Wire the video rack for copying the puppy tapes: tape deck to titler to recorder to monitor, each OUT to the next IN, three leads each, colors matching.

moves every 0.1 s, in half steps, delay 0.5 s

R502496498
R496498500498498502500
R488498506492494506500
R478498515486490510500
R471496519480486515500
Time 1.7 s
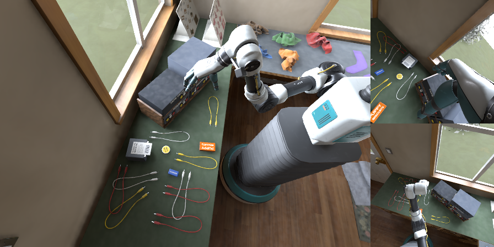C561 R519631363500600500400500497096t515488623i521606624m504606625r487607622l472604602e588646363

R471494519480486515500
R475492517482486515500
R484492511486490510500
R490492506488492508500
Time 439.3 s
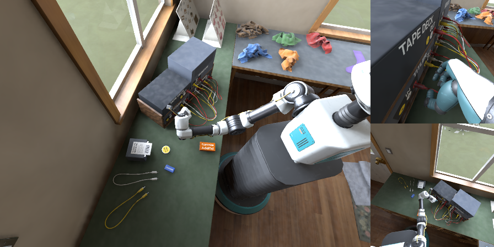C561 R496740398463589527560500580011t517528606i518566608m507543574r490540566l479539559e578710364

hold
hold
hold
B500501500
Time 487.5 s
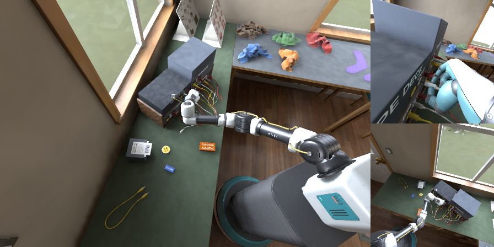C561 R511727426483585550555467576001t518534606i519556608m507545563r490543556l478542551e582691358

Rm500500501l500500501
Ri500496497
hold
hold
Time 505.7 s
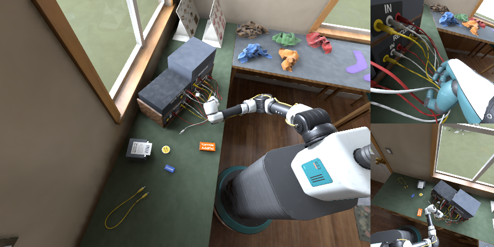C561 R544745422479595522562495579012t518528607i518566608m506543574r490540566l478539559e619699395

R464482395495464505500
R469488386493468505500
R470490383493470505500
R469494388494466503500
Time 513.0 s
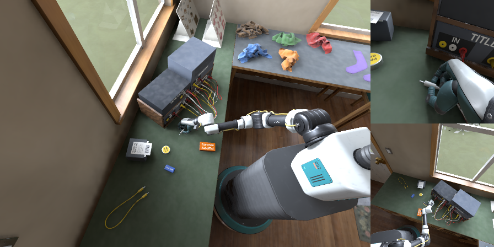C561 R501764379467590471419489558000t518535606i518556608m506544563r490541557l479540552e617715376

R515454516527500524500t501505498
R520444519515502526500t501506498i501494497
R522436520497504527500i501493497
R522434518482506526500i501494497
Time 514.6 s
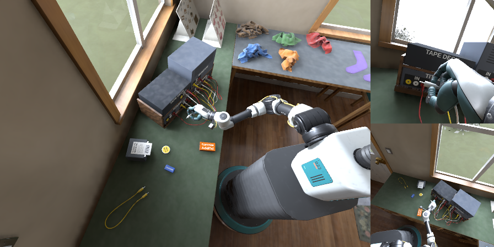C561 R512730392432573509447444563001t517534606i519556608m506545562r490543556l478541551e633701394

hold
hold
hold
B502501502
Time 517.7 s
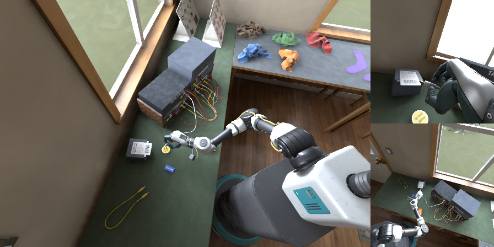C561 R479729343432573497436442551001t518534606i518556609m506545563r490543556l478541551e597701369

hold
hold
hold
hold
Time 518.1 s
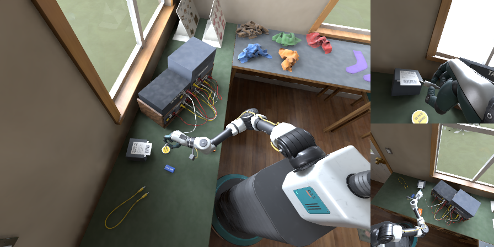C561 R479729343432573497436442551001t518534606i518556609m506545563r490543556l478541551e597701369

hold
hold
R507498510500508500500
R516500521500518500500
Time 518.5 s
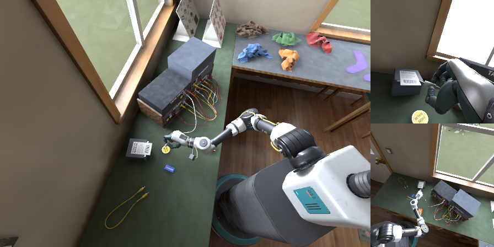C561 R479729343432573497436442551001t518534606i518556609m506545563r490543556l478541551e597701369

R527504536499530501500
R533506544496536502500
R534506551494540500500
R536506552490540499500i501494497
R536506552490542499500i501493496
R536506552490542499500t501508497
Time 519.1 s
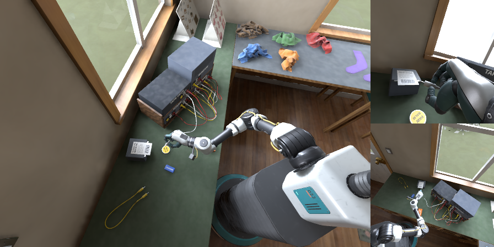C561 R480729345432573500439442554001t518534606i518556609m506545563r490543556l478541551e598702369

R534506551490542499500t501509496i502492495
R533504550492540500500i502491495
R534504548494542500500t501510495i502490494
R533506547497542500500
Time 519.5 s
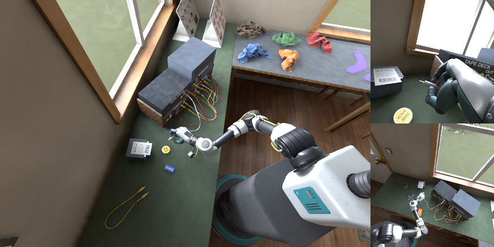C561 R486731355433573514455445570001t518534606i518556609m506545563r490543556l478541551e600703368

R530508547497542500500
R524510547497542500500t501509496i502492495m500500499
R517514546499542499500t501506498i501494497r500500499
R511520543499542499500t501505498i501495497
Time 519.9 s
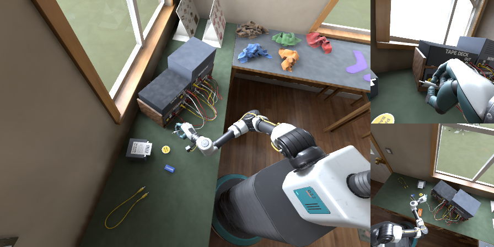C561 R493732366439575526475450583001t518535606i519556608m506545563r490543556l478541551e600703368

R503526541496542499500m500500501r499500500
R494530538494542500500r500500501
R486534533492540500500
R478534529490540502500
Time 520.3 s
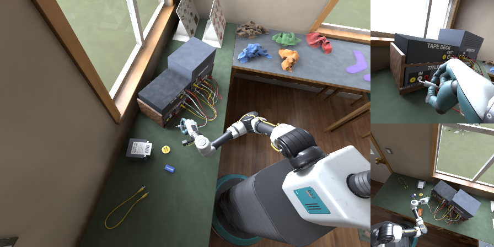C561 R499734376447575540499453588001t518535606i519556608m506545563r490543556l478541551e598705366

R475534524487540502500
R472534521489540500500
R475528515489534500500t501506497i501494497
R481522512492528500500
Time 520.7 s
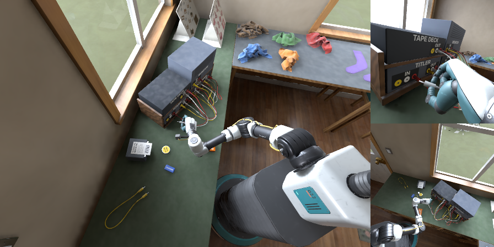C561 R501740385461577551523455586001t518534607i519556608m506545563r490543556l478541551e591710359

R488514508494520500500i501493496r500500499
R493510504494514500500t501505498i501495497
R497502503
Rr499500500
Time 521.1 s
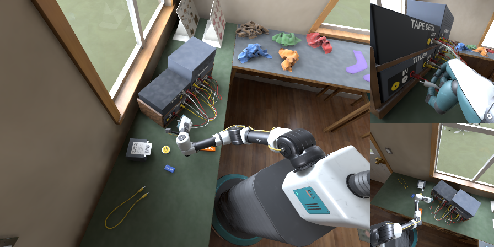C561 R497747390474580554546462580001t518534607i519556608m506545563r490543557l478541551e577712349

R501496499500500500500
R501496499
hold
hold
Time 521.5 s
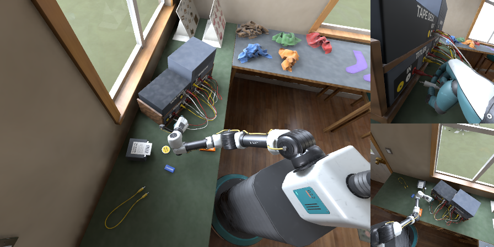C561 R494752392483583553558466574001t518534606i518556608m506545563r490543556l478541551e567710342

hold
hold
R503494500
hold
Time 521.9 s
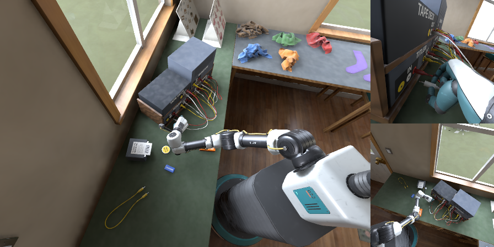C561 R494752392483583552558466574001t518534607i518556608m506545563r489543556l478541551e566710341

R503494500
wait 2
R496496504
R488496510
R481496515500498500500
R484496515
R485494513
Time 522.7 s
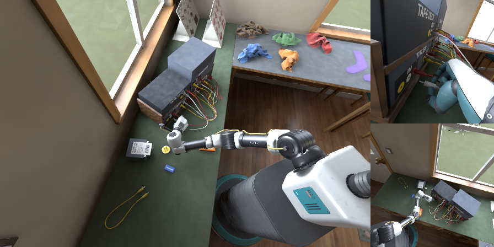C561 R494751393483583552558466574001t518534607i518556608m506545563r489543556l478541551e567710342

R489494509
R489494506
R493496504
hold
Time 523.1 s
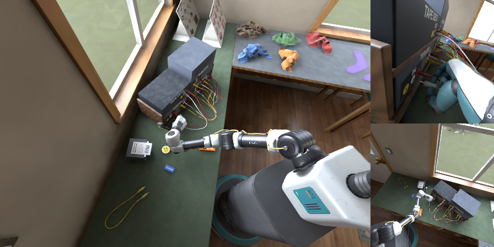C561 R491752395483584552558466574001t518534607i518556608m506545563r489543556l478541551e564709341

hold
R503496500
hold
hold
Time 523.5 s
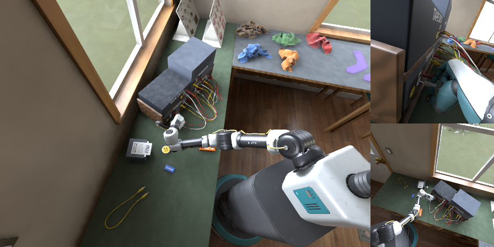C561 R488751397483584552558466574001t518534607i518556608m506545563r489543556l478541551e561707340

R507496496
R511496491
R512496490
R511496491
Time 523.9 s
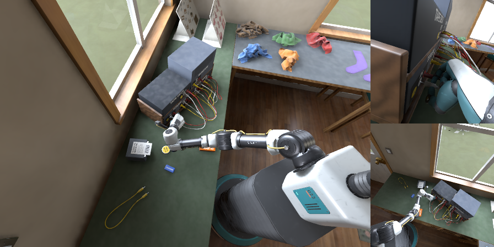C561 R488751397482584552558466574001t518534607i518556608m506545563r489543556l478541551e560707340

hold
hold
hold
R499498504499498499500
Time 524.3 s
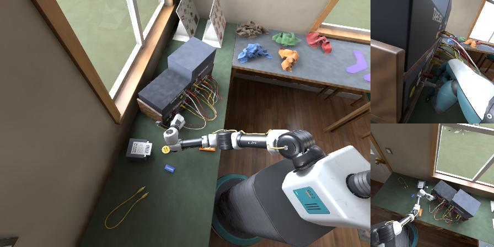C561 R489751396482584552558466574001t518534607i518556608m506545563r489543556l478541551e561707340

R495500509500496497500
R493498510500496497500
R493498507
hold
hold
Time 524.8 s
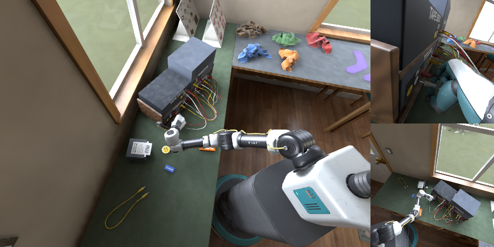C561 R490751396482584552558466574001t518534607i518556608m506545563r489543556l478541551e562708340

hold
hold
R500496500
R497494500
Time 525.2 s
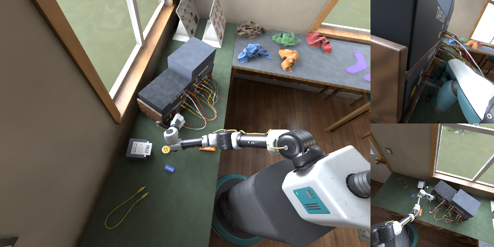C561 R488752398483584551556465575001t518534607i518556608m506545563r489543556l478541551e561707340

hold
R497494500t500506497i501494497
Rt501507497i502493496
Rt501508497i502492496
Rt502508496i502491495m500500499
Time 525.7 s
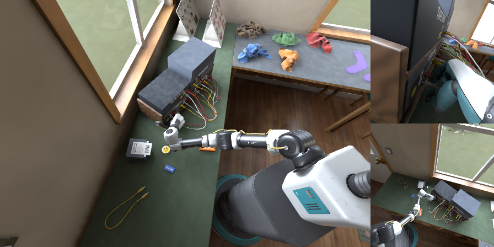C561 R488752398483584551556465575001t518534606i518556608m506545563r489543556l478541551e561707340

Rt502509496i501490495
Rt502510495i501490494
R497496500t503516491i503484490m500500501r500500501l500500501
R493496502t504525483i505476482
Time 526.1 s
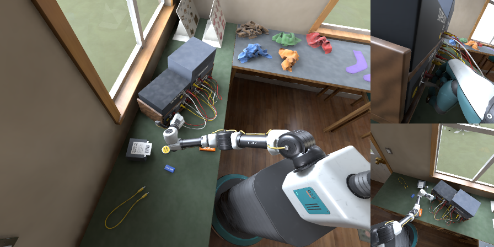C561 R488752398483584551556465575001t517535606i519556608m506545563r489543556l478541551e560707340

R489494503499502501500t505527480i506474479
R486494503500504503500r500500499
R486494503m500500499l500500499
R485494505501502501500i507474478
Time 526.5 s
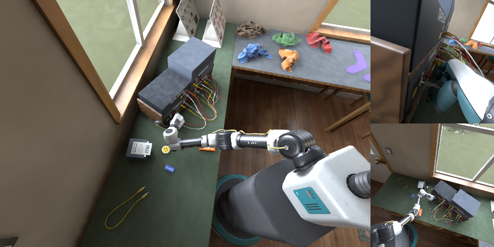C561 R488752398483584552556465575000t517535606i519556608m506545562r489543556l478541551e560707340

R483492506501502501500
R482492508
R483494506501502501500
hold
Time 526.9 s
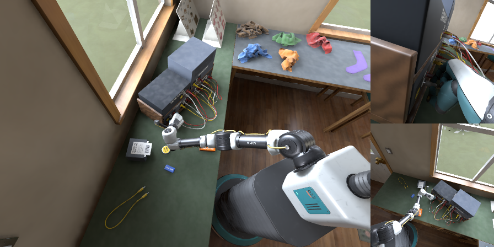C561 R486752398483584552557466574000t516536606i518557608m506545563r490543557l478541552e557705338

R487494505
hold
hold
R494492503500496500500
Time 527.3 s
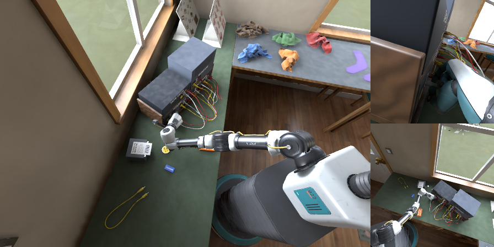C561 R485752399484584553559465573000t515537605i518557608m506545563r490543556l477541551e553703335

R500492503499494499500
R506492500499492499500
R510492498499494499500
R508492497
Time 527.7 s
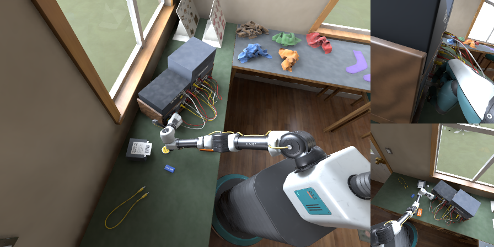C561 R485752399484583553559465573000t515538605i518558608m506545563r490543556l477541551e552702335

hold
hold
Rt503521486i505478485
Rt501508496i502492496
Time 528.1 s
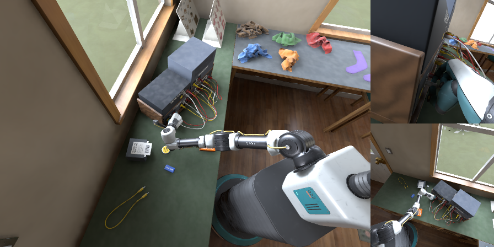C561 R485752399483584552556465575000t516537605i518557608m506545563r490543556l477541551e555704337

Rt500499500i500501500
Rt500497500i499503500
Rt500495500i499505499
Rt500492500i499509499m500499505r500500503l501499504
Rt500493500i499507499m500499506r500499504l501499503
Rt500497500i499503500m500500506r500498507l501498506
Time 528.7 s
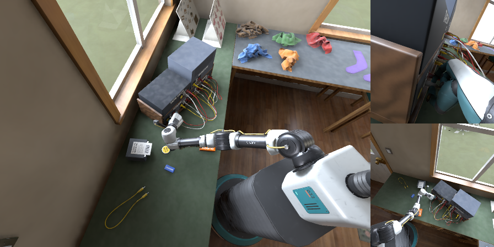C561 R485752399483584551556465575000t517537606i519557609m506545563r490543556l477541551e557705338

Rm500500506r500499504l500500503
Rt500501500i500499500m500500505r500501503l500500503
Rm500499504r500500502
R504494498m500500502r500500502l501500502
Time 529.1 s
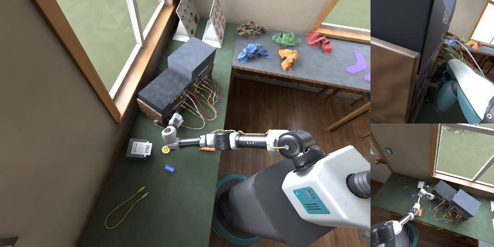C561 R486751399483584551556465575008t517531606i518563608m506545564r490542557l478541552e557705339

R504490496
R507482490m500500501r500499501
R511470483r500499501l500499501
R523454469500498500500
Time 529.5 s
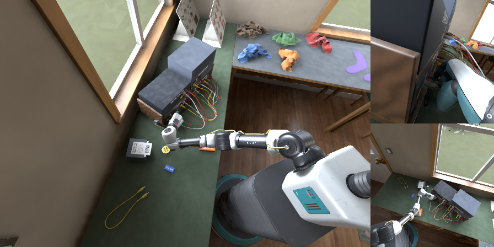C561 R486751399483584551556465575012t517528606i517566608m506544572r490541563l478540557e557705339

R535438453497494500500r500500501
R527440427494486497500
R505450404490474496500l501500500
R479466385487464493500
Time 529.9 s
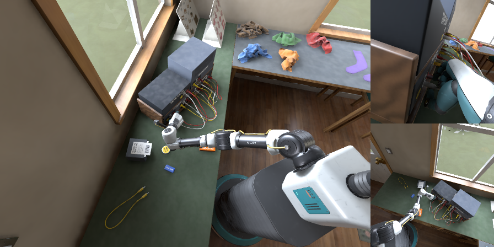C561 R486750398483584551556465575012t517528606i517566608m506544574r490541565l479540559e558706339

R465474382487460493500
R457478381487458493500
R458478384488458495500
R459480385490458496500
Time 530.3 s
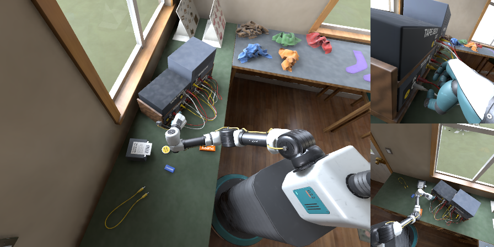C561 R490741390481585549553466578011t517528606i517566608m506543574r490540566l478539559e567708345

R462482383491458497500
R463490381491456497500
R467500379490456496500
R467508379487458496500
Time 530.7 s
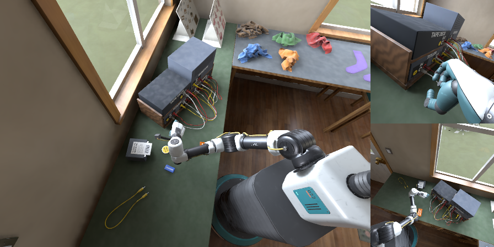C561 R485736368474589536530472591011t517528606i517566608m506543574r490540566l479539560e568713338

R467514382486460495500
R466514384484460494500
R465510382486458492500
R466502381487458493500
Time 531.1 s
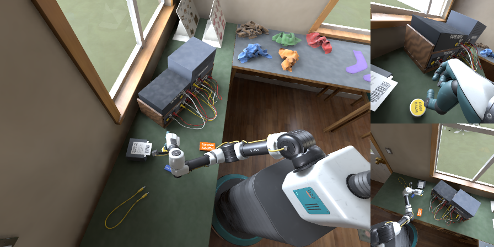C561 R477733345468592523503477597011t517528606i517566608m506543574r490540566l479539560e567717324

R467500382486458495500
R467500382487458496500
R469506384489460498500
R477524405490468499500
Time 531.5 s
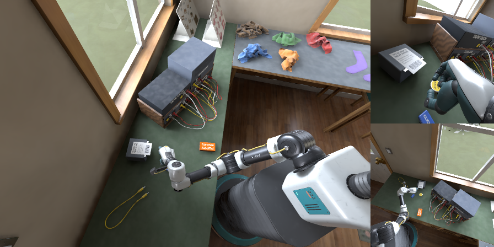C561 R469737319469595503472488595011t517528606i517566608m506543574r490540566l479539560e566717307

R486546435492478500500
R496554472
R501546490499496501500
R501524499
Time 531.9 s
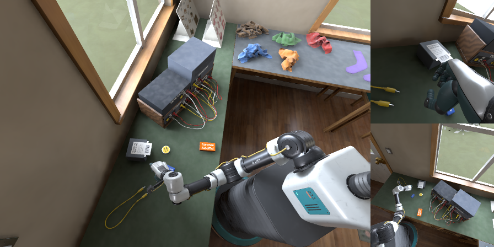C561 R463737298473596489450496586011t517528606i517566608m506543574r490540566l479539560e564716299

R503508500
hold
hold
hold
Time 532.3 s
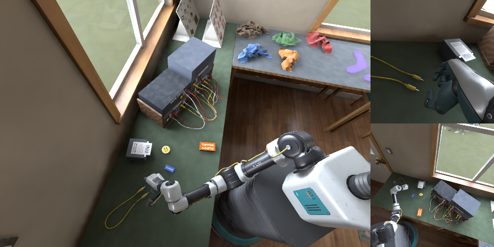C561 R459745284477595480436500577011t517528606i517566608m506543574r490540566l479539560e564714293

R480510484t500501500i500499500
R459522468500502500500t501505498i501495498m500500498r500500498l500500499
R452530461t501503499i501497499m500501500r500500499l500501500
R462532467500502500500t501506498i501494498m500500498r500500498l500501498
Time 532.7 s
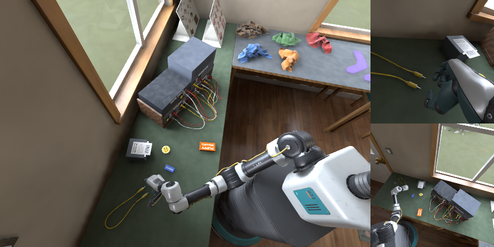C561 R459749284476595480436500577011t517528606i517566608m506543574r490540566l479539560e565715293

R475536480500502500500t500499501i500501501m500500501r500500501l500500501
R485536486i499502501
R496534493
R500530497
R503524500
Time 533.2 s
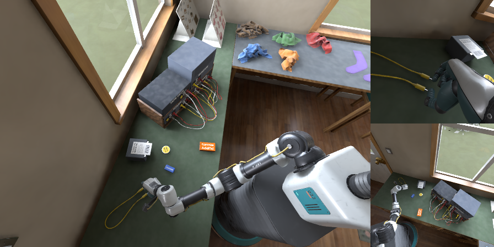C561 R453753279476595480436500577007t518531605i518563607m506543573r490540565l479539559e559710289

R503516500
R503508500
R501506499
hold
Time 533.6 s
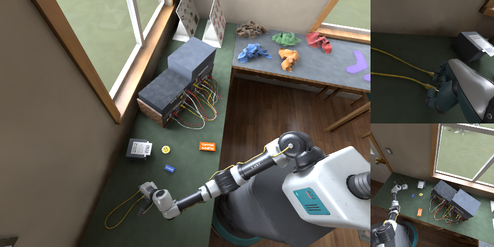C561 R449760277476595481437500578008t518531606i518564607m506543574r490540566l478539560e554705287

hold
R503500500t500499501
hold
Rm500500501
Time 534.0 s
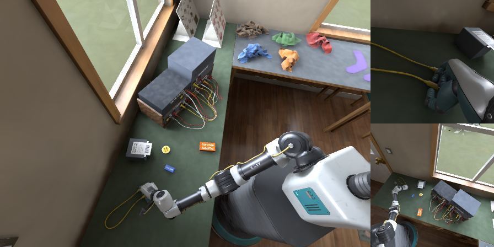C561 R449765277476595481437500578008t518530606i518564607m506543574r490540566l478539560e554705286

Rt500505501i501496501
hold
Rt500504500i501495500
Ri500495500
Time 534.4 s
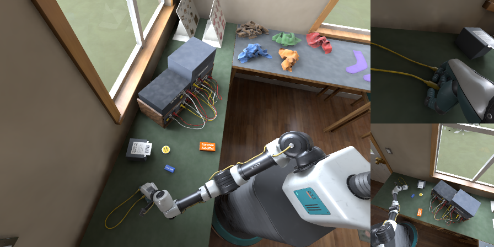C561 R449765276476595480437500578008t518530606i518564607m506543574r490540566l478539560e553704286

Rt500501500i500497500
Rt500500499i500497499m500500499
Rt500506496i501493495m500500497r500500498l501500498
Rt501512493i502488492r500500497
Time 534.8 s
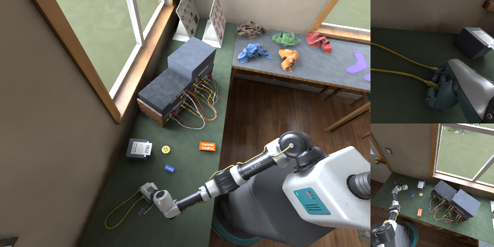C561 R449764276476595480437500578004t518533607i518561608m506543575r490540566l478539560e553704286

Rt501513493i502488493m500500497l501500497
Rt502514493i503487493m500500497r500500497l501500497
Ri502487494m500500497r500500497
Rm500500497r500500497l500500498
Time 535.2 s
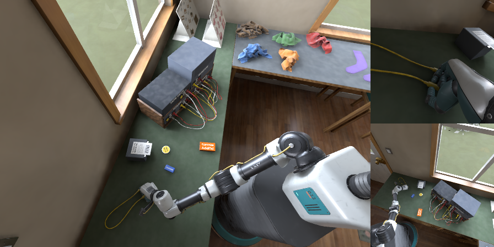C561 R449764277476595480437500578002t518534606i518558608m506543574r490540566l478539560e553704286

Rm500500497r500500497l500500498
R503496500500502500500
R506476503503504503500m500500497r500501497l500501498
R507448507507506507500
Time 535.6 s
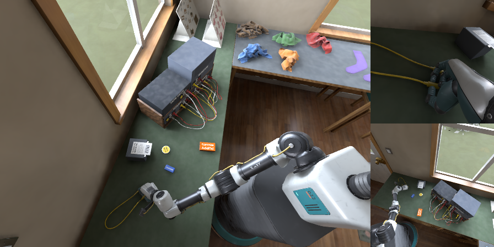C561 R449765276476595480437500578000t518535605i522556606m506543570r490540563l479539557e553704286

R509412511510508510500t501510495i502491495m500500497r500501498l500501498
R510392512512508514500t501506497i501495497m500501498r500501498
R512380514510506515500t501507497i501494497l500501499
R513380515510504515500t501509496i501492496m500501499r499501499l500501499
